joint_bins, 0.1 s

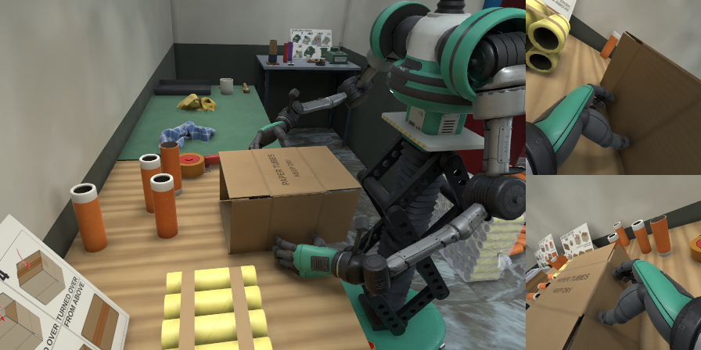R joints 8 39 -32 107 77 -27 30, 441 -27 167, -6 90 -42, 100 6 0, 78, tips 15 0 124, 21 94 125, 4 94 125, -12 95 122, -28 95 107. L joints -7 20 10 78 106 -58 -22, 421 235 50, 9 -95 -30, -100 -9 0, 79, tips 16 0 125, 20 -94 125, 4 -93 125, -13 -94 122, -27 -92 108. Torso joints 364. Base. Camera 619 915 599, -14 -87 -47, -99 14 4

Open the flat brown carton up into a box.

132 120 125 131 97 114 144 208 128 128 128 128 128 128 128 128 128 128 128 128 128 128 128 128 128 129 128 128 128 128 209 128 128 128 128 128 128 128 128 128 128 128 128 128 128 128 128 128 128 128
